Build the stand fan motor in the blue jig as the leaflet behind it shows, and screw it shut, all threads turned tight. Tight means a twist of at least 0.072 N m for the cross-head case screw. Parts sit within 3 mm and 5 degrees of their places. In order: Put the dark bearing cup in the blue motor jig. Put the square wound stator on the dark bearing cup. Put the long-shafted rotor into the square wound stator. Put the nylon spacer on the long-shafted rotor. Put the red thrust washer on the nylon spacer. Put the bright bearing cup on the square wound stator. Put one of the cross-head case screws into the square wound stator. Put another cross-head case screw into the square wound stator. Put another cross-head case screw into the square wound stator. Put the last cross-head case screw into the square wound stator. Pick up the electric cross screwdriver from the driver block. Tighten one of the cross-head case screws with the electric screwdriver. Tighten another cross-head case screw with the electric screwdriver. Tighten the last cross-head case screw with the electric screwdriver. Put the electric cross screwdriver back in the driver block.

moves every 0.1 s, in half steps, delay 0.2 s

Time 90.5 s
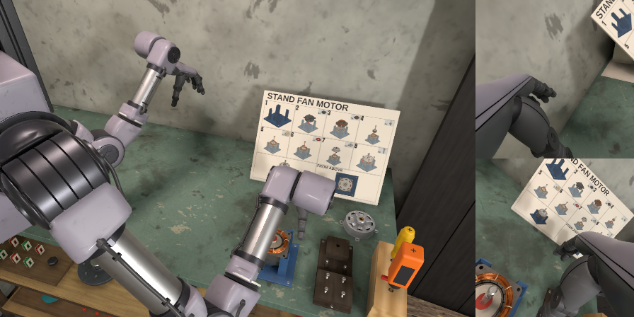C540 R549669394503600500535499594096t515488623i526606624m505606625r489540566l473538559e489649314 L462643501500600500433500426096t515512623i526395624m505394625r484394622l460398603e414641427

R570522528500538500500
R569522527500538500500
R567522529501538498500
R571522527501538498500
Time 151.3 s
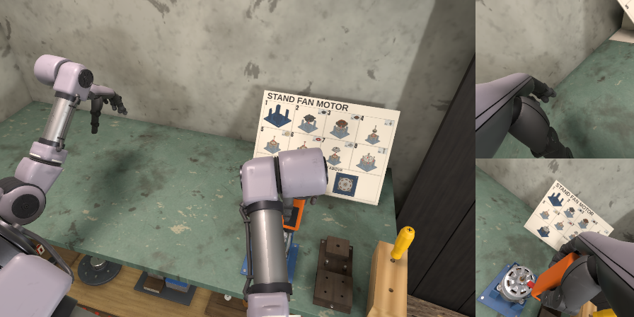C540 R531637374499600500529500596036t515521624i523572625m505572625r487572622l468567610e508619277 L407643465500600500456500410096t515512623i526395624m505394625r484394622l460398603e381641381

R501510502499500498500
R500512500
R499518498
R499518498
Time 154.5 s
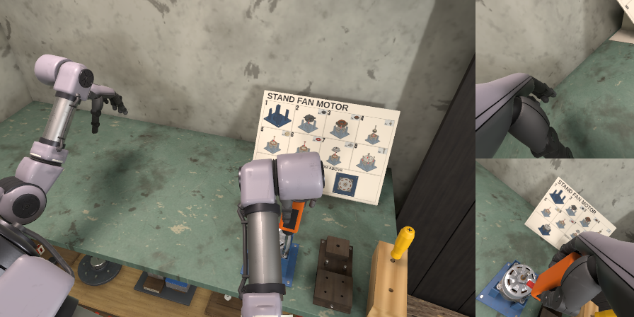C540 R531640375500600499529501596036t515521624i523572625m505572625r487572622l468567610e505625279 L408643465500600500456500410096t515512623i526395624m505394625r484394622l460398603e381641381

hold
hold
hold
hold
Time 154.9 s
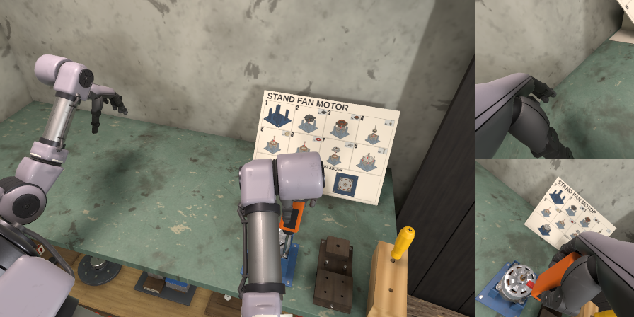C540 R531640375500600499529501596036t515521624i523572625m505572625r487572622l468567610e505625280 L408643465500600500456500410096t515512623i526395624m505394625r484394622l460398603e381641381

hold
hold
hold
hold
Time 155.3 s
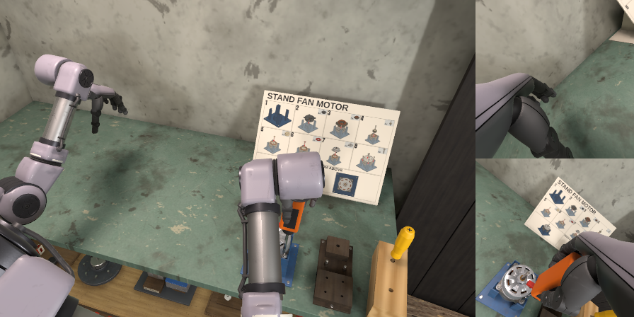C540 R531640375500600499529501596036t515521624i523572625m505572625r487572622l468567610e505625280 L408643465500600500456500410096t515512623i526395624m505394625r484394622l460398603e381641381

hold
hold
hold
hold
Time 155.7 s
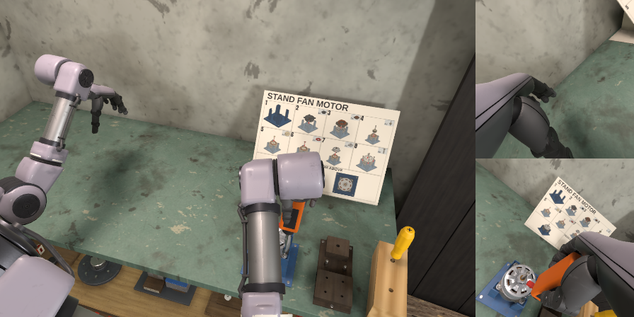C540 R531640375500600499529501596036t515521624i523572625m505572625r487572622l468567610e505625280 L408643465500600500456500410096t515512623i526395624m505394625r484394622l460398603e381641381

hold
R496512495
R496504495
R499496496
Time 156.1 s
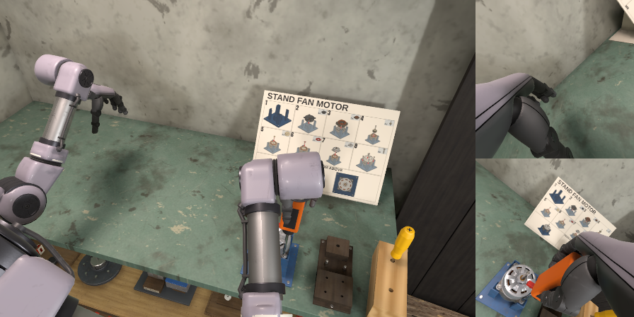C540 R531640375500600499529501596036t515521624i523572625m505572625r487572622l468567610e505625280 L408643465500600500456500410096t515512623i526395624m505394625r484394622l460398603e381641381

R500488497
R502482499
R503480500502500499500
hold
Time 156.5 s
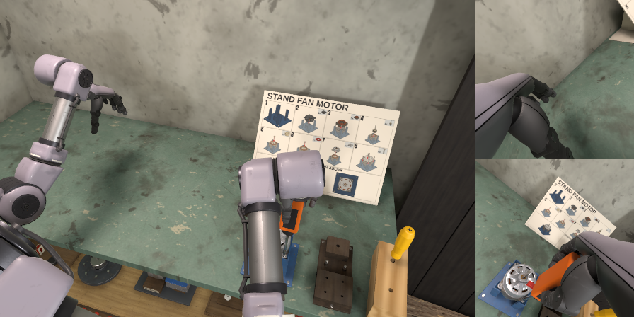C540 R530638374500600499529501596036t515521624i523572625m505572626r487572622l468567610e506623279 L407643465500600500456500410096t515512623i526395624m505394625r484394622l460398603e381641381

hold
hold
hold
R500502500
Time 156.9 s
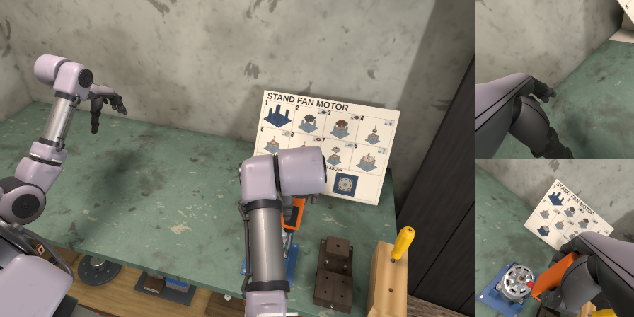C540 R531637375500600499529501596036t515521624i523572625m505572626r487572622l468567610e507621278 L407643465500600500456500410096t515512623i526395624m505394625r484394622l460398603e381641381

R498508501
R498510501
R498510501
R500510500
R500512500
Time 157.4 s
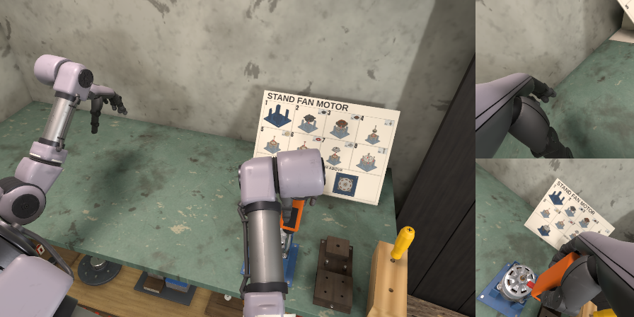C540 R530638375500600499529501596036t515521624i523572625m505572626r487572622l468567610e507623279 L407643465500600500456500410096t515512623i526395624m505394625r484394622l460398603e381641381

R500514500
R500514500
R500514497500500500500
hold
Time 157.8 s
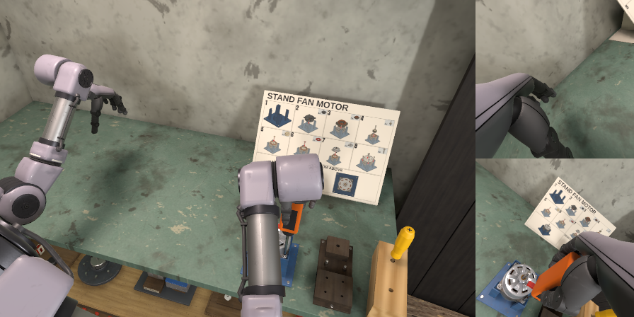C540 R530640375500600500529500596036t515521624i523572625m505572625r487572622l468567610e505624279 L407643465500600500456500410096t515512623i526395624m505394625r484394622l460398603e381641381

hold
R497512500
hold
R499512498
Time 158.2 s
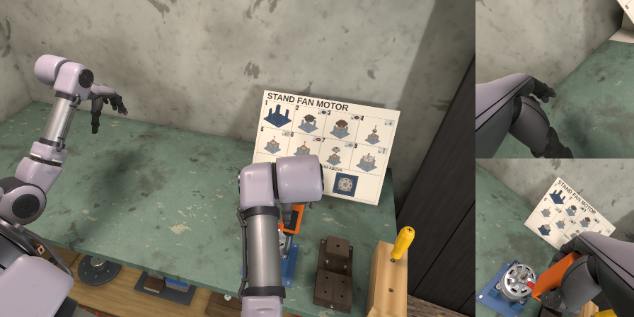C540 R531641375501600500528500596036t514521624i523571625m505572625r487573622l468567610e505624278 L408643465500600500456500410096t515512623i526395624m505394625r484394622l460398603e381641381

Rt508538487i499482495
hold
Rt514539487i499485496r500493498
Rt518540487i499488497m500489497
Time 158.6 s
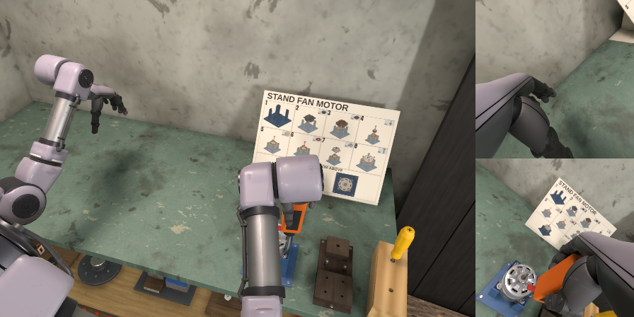C540 R530641375501600500528500596036t507519623i522568625m505572625r487575622l468567610e505624278 L408643465500600500456500410096t515512623i526395624m505394625r484394622l460398603e381641381

Rt520541487
Rt521541486r500493499
hold
R502508499500498500500t521541485i499487496r500494499
R502504499500490500500
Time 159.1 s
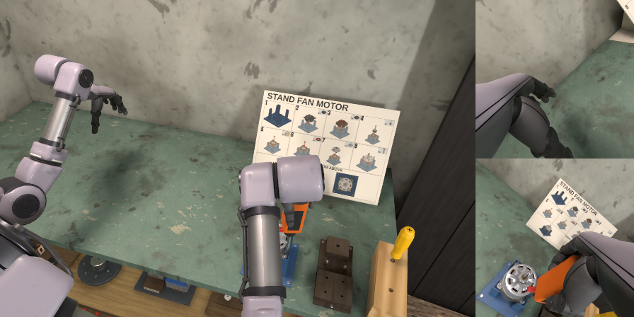C540 R530641375501600500526500596036t506519623i522567625m505572625r487575622l468567610e506624278 L408643465500600500456500410096t515512623i526395624m505394625r484394622l460398603e381641381

R502502499500482503500t521541485r500493498
R501500502500476503500
R501498502500474500500
R501496502502472499500i498483495r500496499
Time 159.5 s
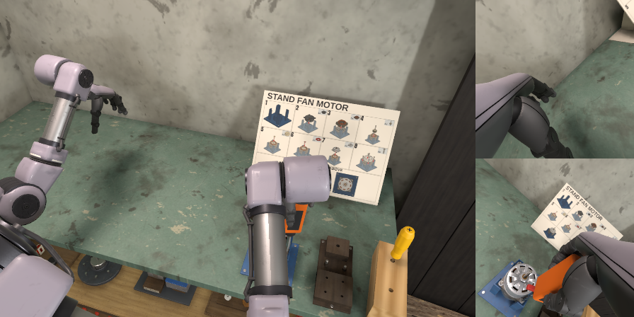C540 R531641375501600499516500599036t511519624i522569625m505572626r487574622l468567610e507621277 L407643465500600500456500410096t515512623i526395624m505394625r484394622l460398603e381641381

R501496502502474499500
R501494502500476500500t509538486i498480494r500497500
R500494503500480500500
R500492503501484502500t504537486i498477493m500488496
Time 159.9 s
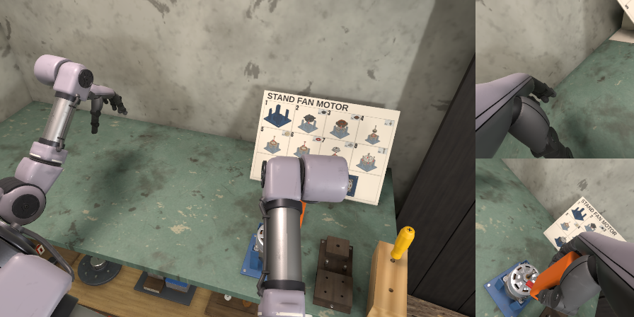C540 R531640375501600500494500600036t520521624i523572626m505572626r487571621l468567610e509618278 L407643465500600500456500410096t515512623i526395624m505394625r484394622l460398603e381641381

R501492502500486500500t502536486r500497500
R503492503500488500500
R501496502500492500500t499536487r500496499
R502498499500498500500
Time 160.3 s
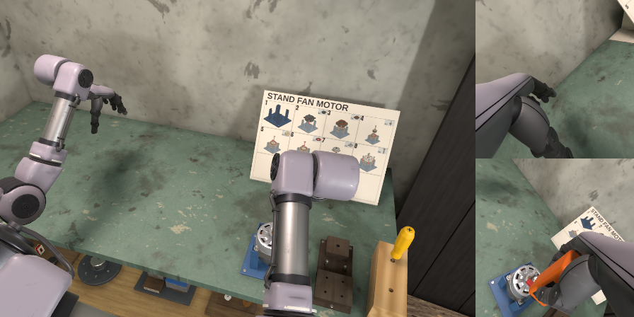C540 R531640375501600500479500598035t524522624i523573626m505571626r487569621l468567610e510618281 L407643465500600500456500410096t515512623i526395624m505394625r484394622l460398603e381641381

Rt498536487
hold
Rt498536486m500489496
hold
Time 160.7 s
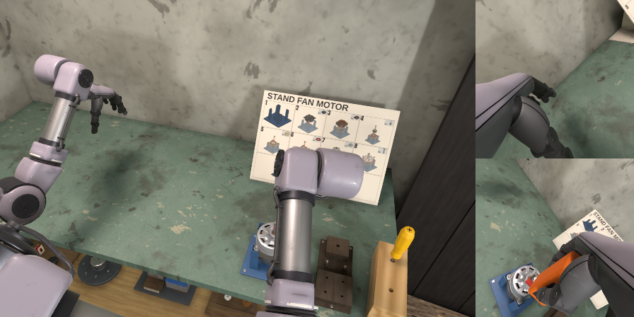C540 R531639375500600500476500597035t522522624i523573626m505571626r487569621l468567610e510619282 L407643465500600500456500410096t515512623i526395624m505394625r484394622l460398603e381641381

hold
R500500500
Rt499536486
hold
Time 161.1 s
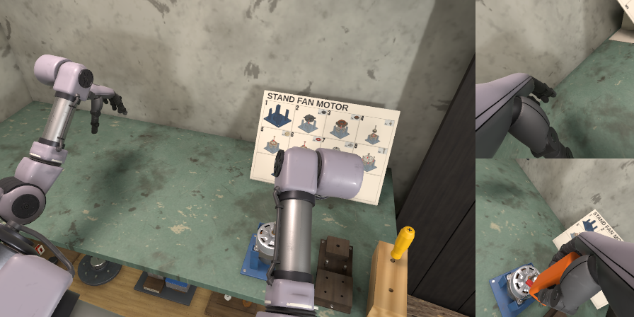C540 R531639375500600500476500597035t520521624i523572626m505571626r487570621l468567610e510619282 L407643465500600500456500410096t515512623i526395624m505394625r484394622l460398603e381641381

hold
R500490500
R500478500
R498462501500506500500t500537487i498479494
